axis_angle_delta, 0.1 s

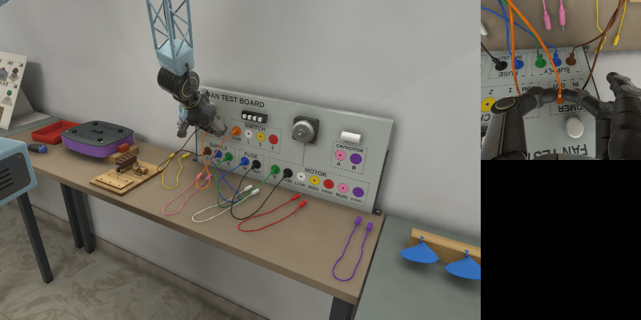R 798 -139 170, 67 0 -75, 16 98 15, 5, tips 0 -17 158, 30 93 177, 0 11 161, -30 105 172. Camera -171 -590 601, 84 29 -45, 34 -94 2

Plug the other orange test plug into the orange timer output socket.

position: 0.0 0.0 0.0; gripper: 0.0; thumb: 0.0 1.0 -0.6; index: 0.0 0.0 0.0; middle: 0.0 -1.5 -0.9; ring: 0.0 -0.2 0.1
